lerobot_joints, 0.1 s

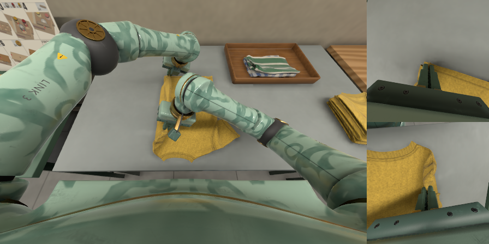R joints 53 11 -62 120 93 -119 -54, 356 61 857, 0 42 -91, 0 91 42, 4. L joints 102 -8 -124 49 106 -87 89, 661 67 837, 37 39 -84, 7 -92 -39, 3. Torso joints 255. Base. Head 0 63. Camera 165 0 1269, 45 0 -89, 0 -100 0
{"right_j1.pos": 53.2, "right_j2.pos": 11.5, "right_j3.pos": -61.8, "right_j4.pos": 119.8, "right_j5.pos": 93.2, "right_j6.pos": -119.2, "right_j7.pos": -54.1, "right_grip.pos": 3, "left_j1.pos": 102.2, "left_j2.pos": -7.5, "left_j3.pos": -124.2, "left_j4.pos": 49.4, "left_j5.pos": 106.5, "left_j6.pos": -87.3, "left_j7.pos": 88.5, "left_grip.pos": 3, "t1.pos": 255.3, "forward.pos": 0.0, "left.pos": 0.0, "turn_left.pos": 0.0, "pan.pos": 0.0, "tilt.pos": 62.9}

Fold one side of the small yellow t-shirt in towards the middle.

{"right_j1.pos": 46.7, "right_j2.pos": 14.8, "right_j3.pos": -58.0, "right_j4.pos": 121.8, "right_j5.pos": 88.6, "right_j6.pos": -114.3, "right_j7.pos": -62.2, "right_grip.pos": 2, "left_j1.pos": 98.9, "left_j2.pos": -10.2, "left_j3.pos": -122.5, "left_j4.pos": 44.8, "left_j5.pos": 103.6, "left_j6.pos": -90.7, "left_j7.pos": 89.5, "left_grip.pos": 2, "t1.pos": 257.0, "forward.pos": 0.0, "left.pos": 0.0, "turn_left.pos": 0.0, "pan.pos": 0.0, "tilt.pos": 62.9}
